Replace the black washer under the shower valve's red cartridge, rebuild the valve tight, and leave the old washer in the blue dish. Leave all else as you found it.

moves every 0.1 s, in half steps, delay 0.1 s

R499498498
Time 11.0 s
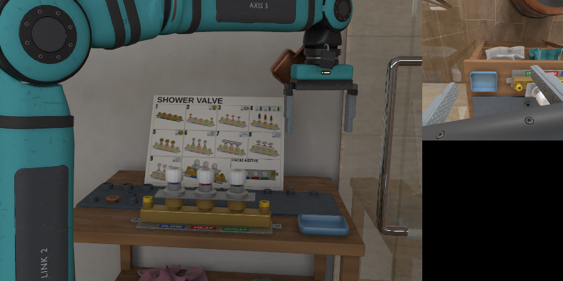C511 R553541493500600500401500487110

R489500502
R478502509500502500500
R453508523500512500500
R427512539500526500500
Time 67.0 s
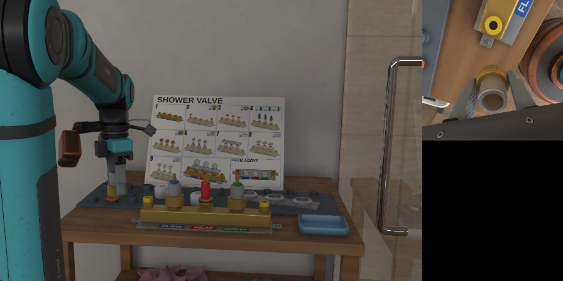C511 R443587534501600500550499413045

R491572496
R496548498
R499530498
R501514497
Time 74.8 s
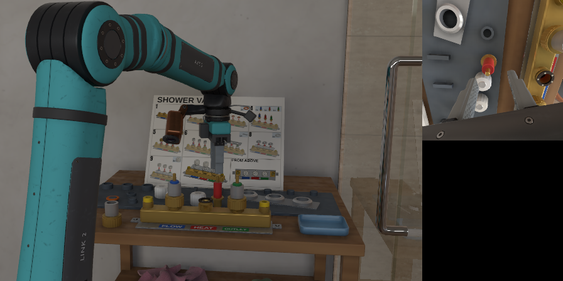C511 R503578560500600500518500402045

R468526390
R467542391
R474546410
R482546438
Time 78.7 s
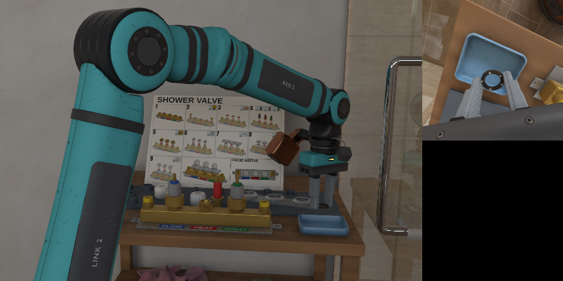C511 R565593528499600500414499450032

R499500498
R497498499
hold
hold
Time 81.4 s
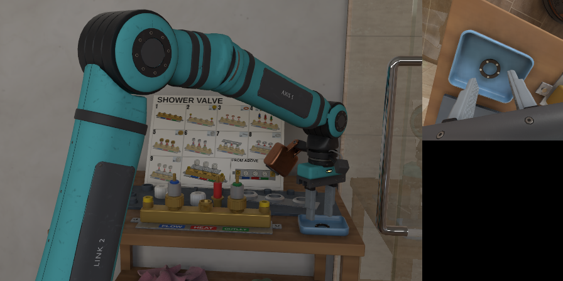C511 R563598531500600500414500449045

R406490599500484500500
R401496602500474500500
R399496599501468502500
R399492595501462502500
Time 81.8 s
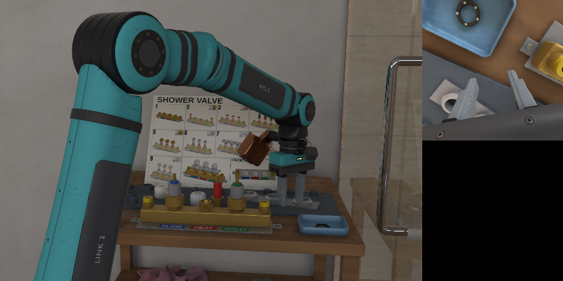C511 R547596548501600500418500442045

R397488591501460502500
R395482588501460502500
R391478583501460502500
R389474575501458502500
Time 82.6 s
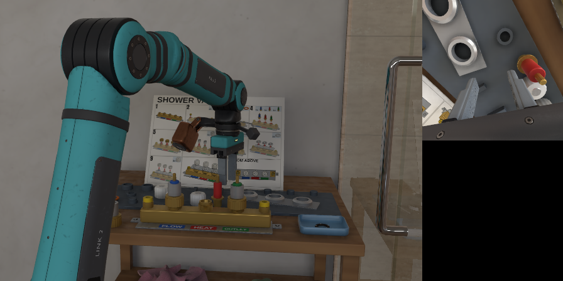C511 R508590577501600500456500410045

R364492510501460502500
R361496498501460502500
R362500488501460502500
R361504479501460502500
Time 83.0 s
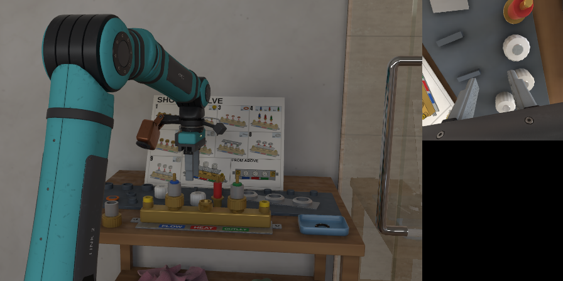C511 R484589580500600500480500402045

R363504473500460500500
R361506472500462500500
R363508473500468500500
R368506474499476503500
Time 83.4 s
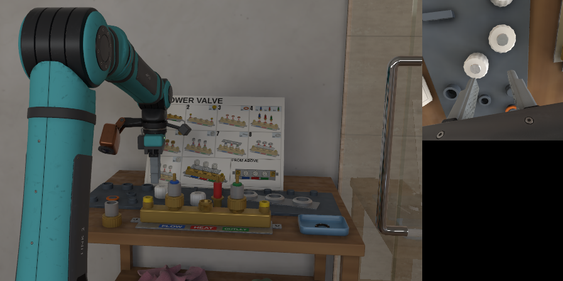C511 R460590576501600500504500400045

R381506476499484503500
R409504479
R438502485
R469500491
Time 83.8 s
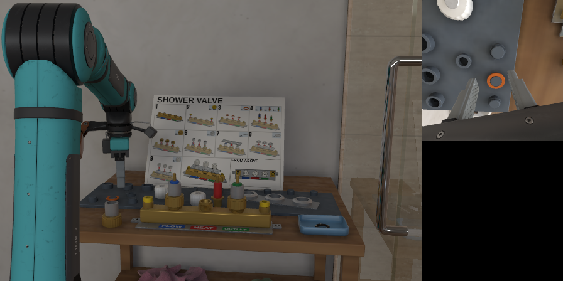C511 R438592572500600500517500401045

hold
hold
hold
hold
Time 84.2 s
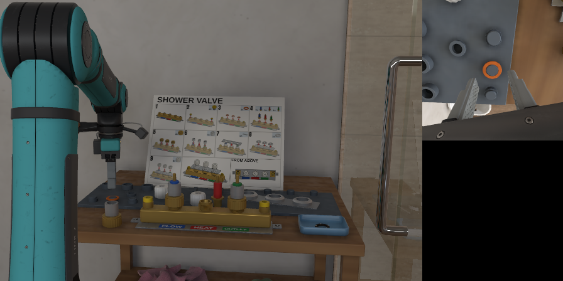C511 R434592571500600500517500401045

hold
R500510500
R500524500500498500500
R500540500
R501544497
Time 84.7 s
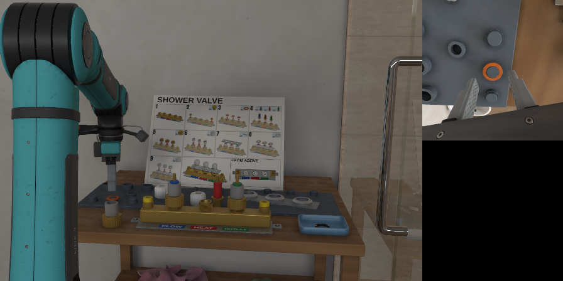C511 R434595572500600500517500401045

R501536497
R501522497
R499510498
hold
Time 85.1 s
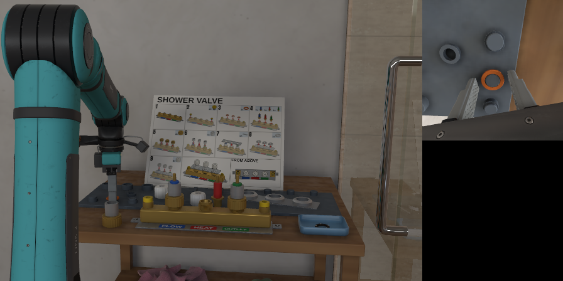C511 R434601571500600500517500402045

hold
hold
R501498497500500500484
hold
hold
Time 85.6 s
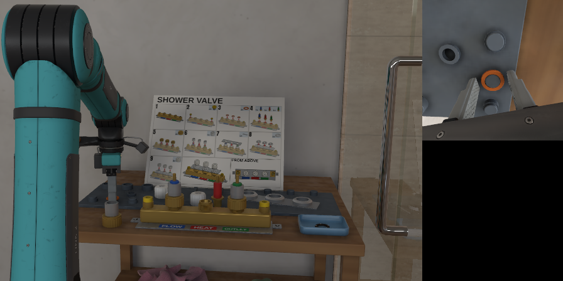C511 R434602571500600500517500402034

hold
R499496498
R499492498
R502484499502500499500
R507472496
R515462490
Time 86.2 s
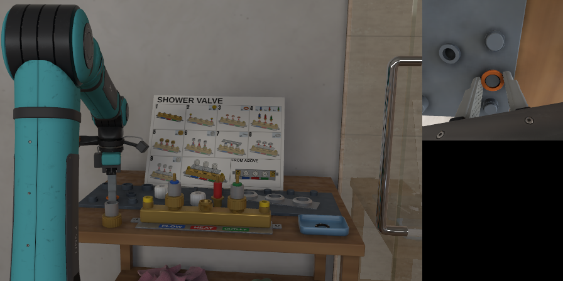C511 R434601571500600500517500402032

R542456476
R574458463
R606462454500502500500
R623464451
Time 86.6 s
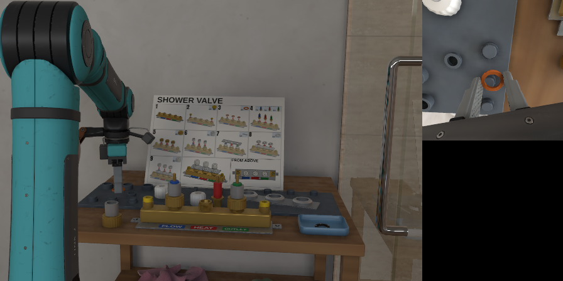C511 R441594568500600500517500402032

R632468455
R634468458499502498500
R634470453
R631472446499504498500
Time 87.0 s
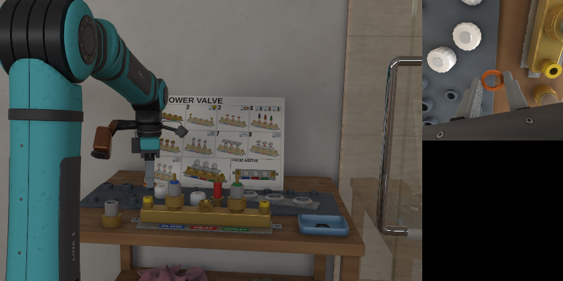C511 R463588561499600501517501401032

R622478428
R611484413
R591496405
R571506406
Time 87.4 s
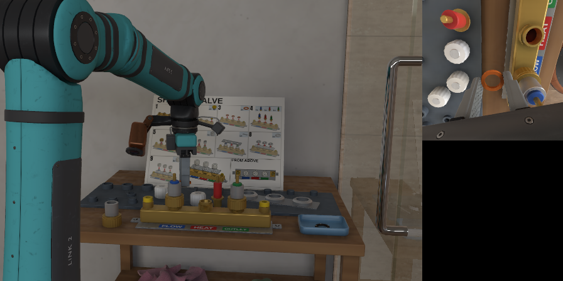C511 R486584549499600500515500401032

R547516428
R528520454
R511516479
hold
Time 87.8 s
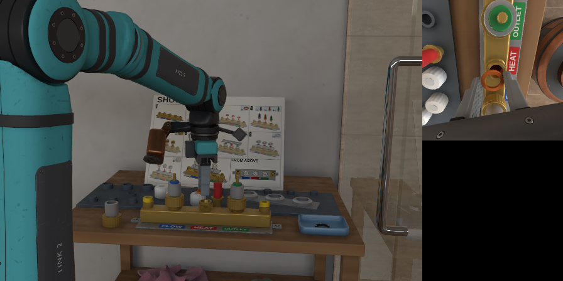C511 R496587536500600500515500401032

R500500496
hold
R499498498
hold
R499504498
R499510498
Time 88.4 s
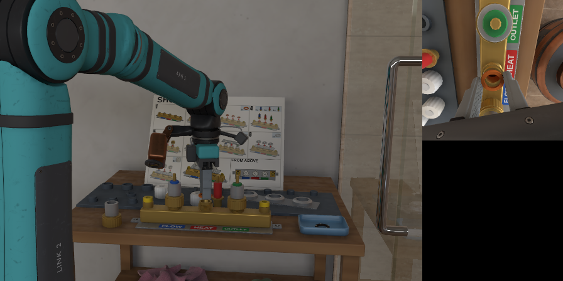C511 R497588535500600500515500401032

R499514498
R499514498
hold
hold
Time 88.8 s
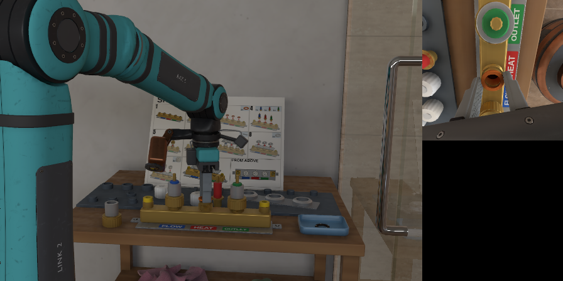C511 R497590535500600500515500401032

hold
R497498499500500500512
hold
hold
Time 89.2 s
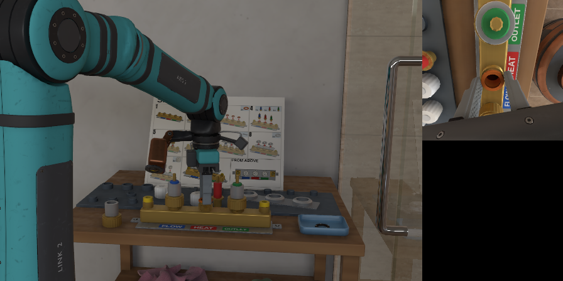C511 R497591535500600500515500401044

hold
hold
R499490498
R500482500
R503466508
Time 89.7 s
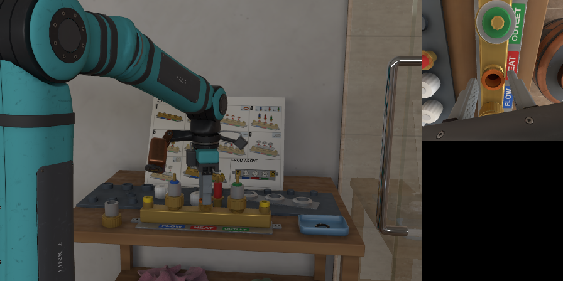C511 R497591535500600500515500401044

R506456525
R516446559500498500500
R525444593500496500500
R532450615
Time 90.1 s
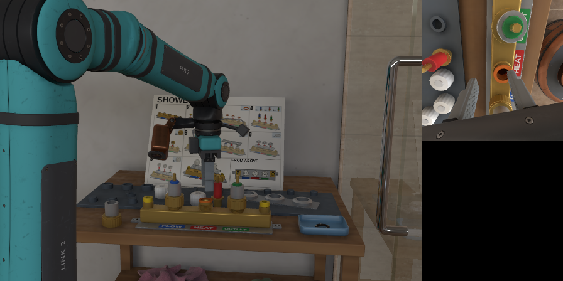C511 R499583542500600500515500401044

R533460616502496499500
R523480589
R515498557
R506504525
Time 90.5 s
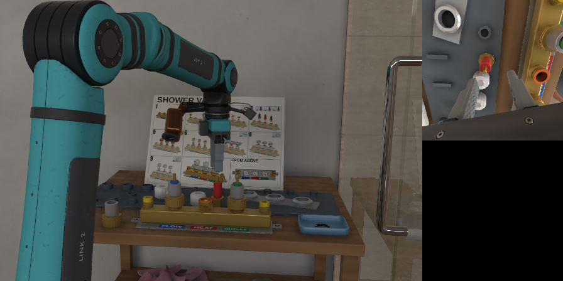C511 R504577561500600500517500402044

R503502508
hold
hold
R499504498500500500493
R499516498
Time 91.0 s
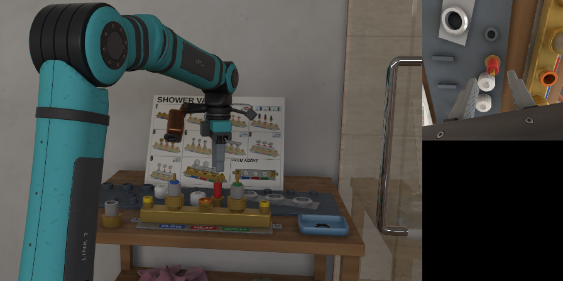C511 R505578563500600500518500402044

R499540498
R499558498
R499564498
R499556498
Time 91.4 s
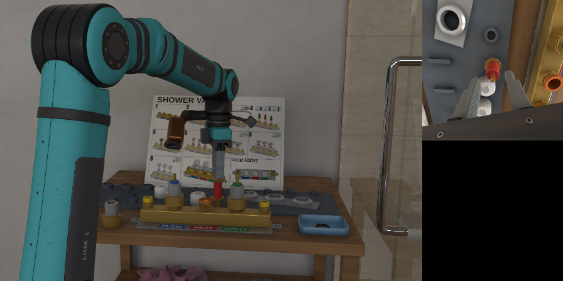C511 R505583563500600500518500402037

R499538498
R499522498
R498510497
R498502497
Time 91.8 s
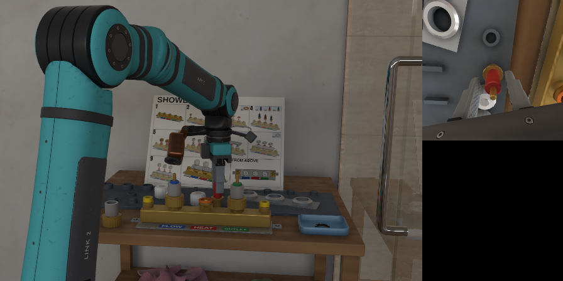C511 R505593563500600500518500402037

hold
hold
R499496498500500500478
hold
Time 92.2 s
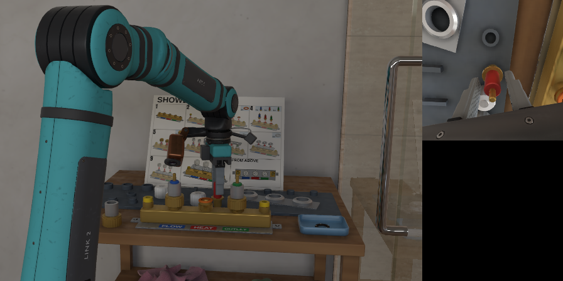C511 R505593563500600500518500402037

R499498498
hold
R499496498
R499492498
R498484497
R495472489500498500500
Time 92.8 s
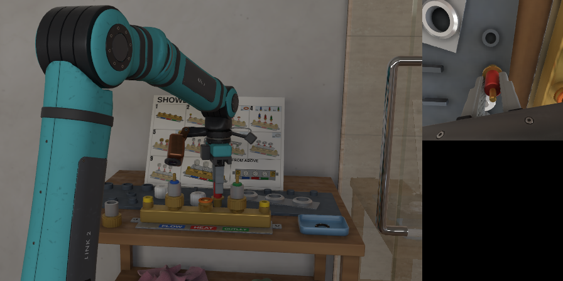C511 R505593563500600500518500402021

R492458476500496500500
R486444452500492500500
R477434427500486500500
R471430405500482500500
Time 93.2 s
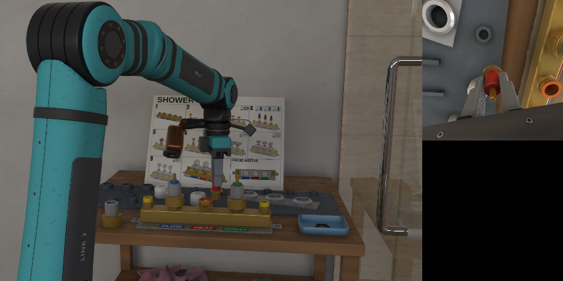C511 R503586558500600500521500402021

R467436395500480500500
R471454402500482500500
R475476419500486500500
R483502447
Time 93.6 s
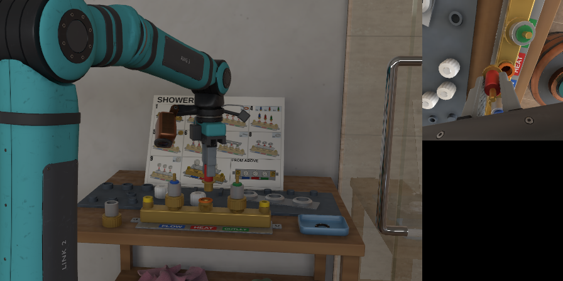C511 R498576540500600501532501405021

R491516470
R496516486
R498506494
R498498497500498500500
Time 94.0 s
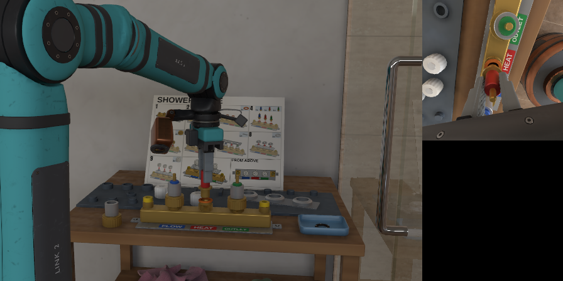C511 R497579535500600500534500406021

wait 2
R499498498
hold
R500500500
R500502500
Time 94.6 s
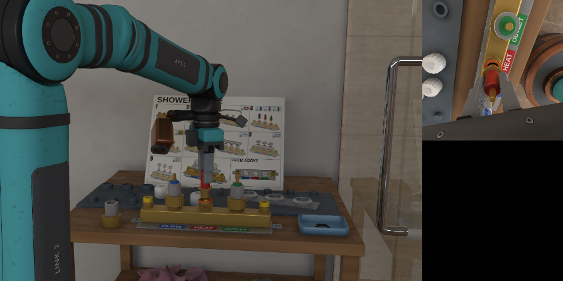C511 R497579535500600500535500406021

R499506498
R498508497
R498508497
R499508498
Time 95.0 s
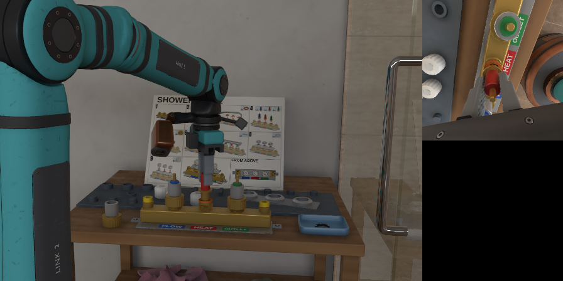C511 R497580535500600500535500406021

R499510498
R499510498
R499510498
R499508498
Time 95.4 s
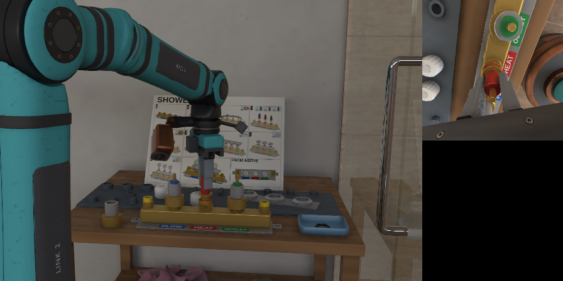C511 R497583535500600500535500406021

R499508498
R499508498
R499508498
hold
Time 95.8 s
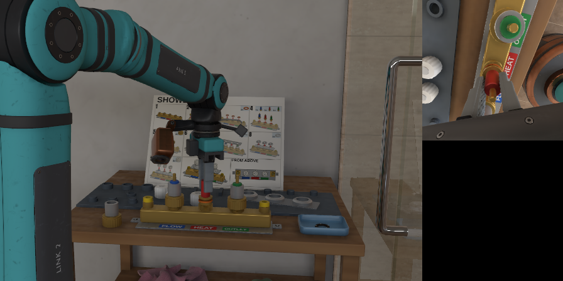C511 R497585535500600500535500406021

hold
R499498498
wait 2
R499498498500500500536
hold
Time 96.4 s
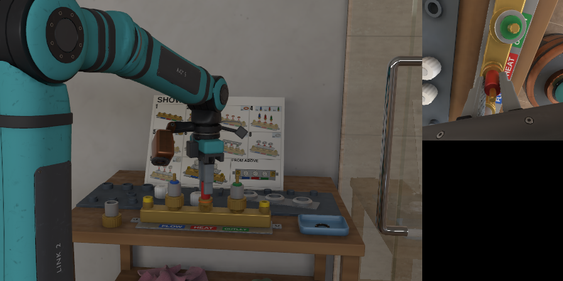C511 R497585535500600500535500406021

hold
hold
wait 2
R498494497
R498488497
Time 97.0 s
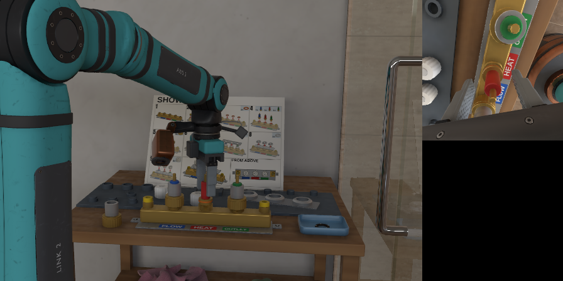C511 R497585535500600500535500406057

R499476498
R499462498
R497444499
R496430498
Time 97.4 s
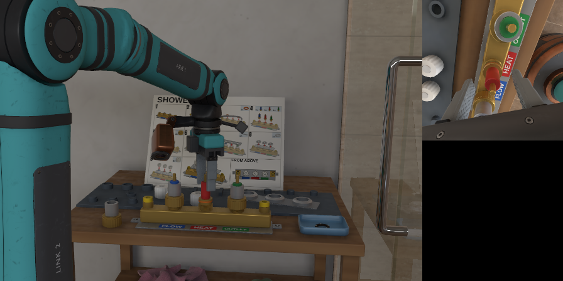C511 R497581535500600500535500406057

R482432497
R460448497
R425474498500496500500
R394498496500492500500
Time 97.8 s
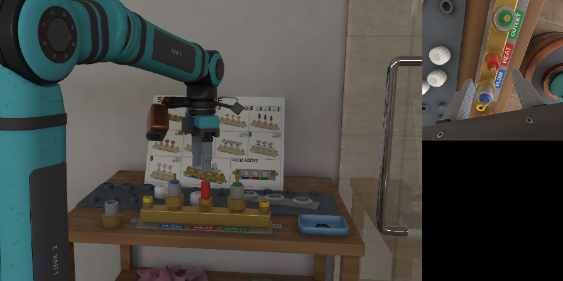C511 R493571535500600500535500406057

R370518497500488500500
R361532493500486500500
R359540494501484502500
R359544494501484502500
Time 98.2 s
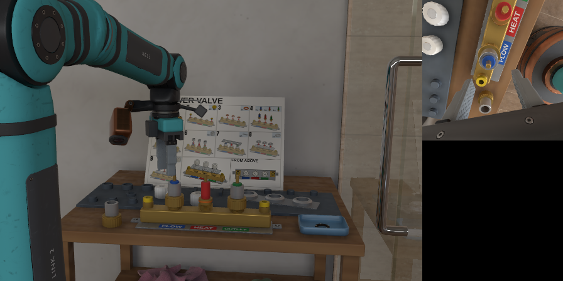C511 R471574534501600500542499409057

R366546494501486502500
R377548497501488502500
R404546497501492502500
R434540497499494503500
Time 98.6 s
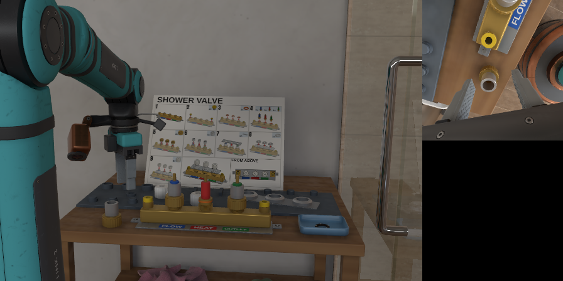C511 R448583534501600500549500413057

R463526497
R485514498
hold
hold
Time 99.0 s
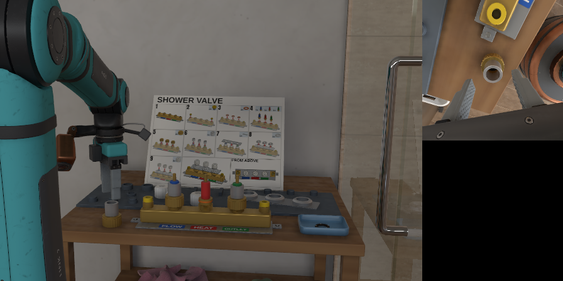C511 R441587534500600500551500414057

hold
R501506497
R501516497
R501542497
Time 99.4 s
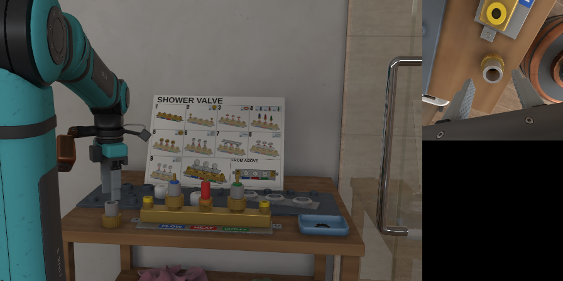C511 R441588533500600500551500414057

R500564500
R500570500
R500560500
R501540497
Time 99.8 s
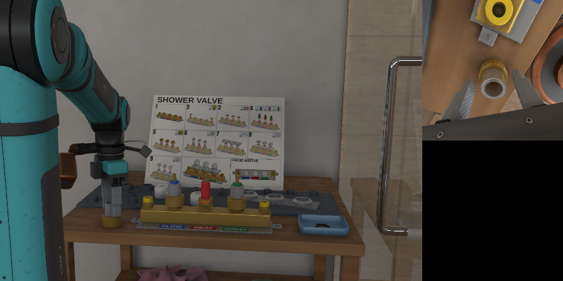C511 R441599534500600500551500414057

R501524497
R501512497
hold
hold
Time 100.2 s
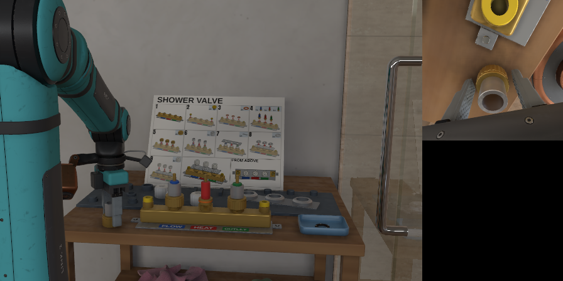C511 R441604533500600500551500414057

hold
R499496498502500499474
hold
hold
hold
